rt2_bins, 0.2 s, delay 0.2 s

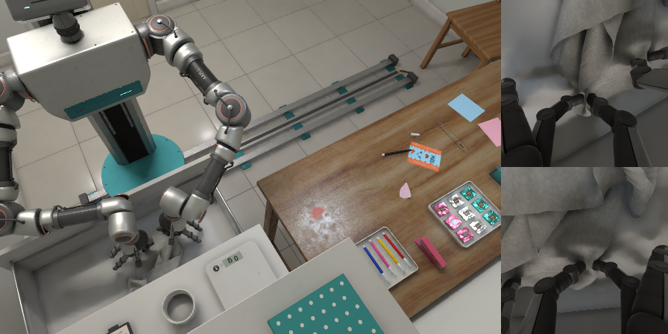R 557 -119 618, 0 -1 -100, -6 -100 1, 10, tips 0 -7 144, 23 100 132, 0 21 146, -23 99 132. L 556 -1 631, 0 -23 -97, -51 -83 20, 1, tips 0 11 145, 23 -99 132, 0 -7 144, -23 -99 132. Base. Camera 1050 36 1857, -42 25 -87, 50 87 1

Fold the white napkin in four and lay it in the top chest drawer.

0 128 128 128 128 128 128 255 128 128 128 128 128 128 128 116 124 128 128 128 128 128 128 128 128 128 255 128 128 128 128 128 128 128 128 128 128 128 128 128 128 128
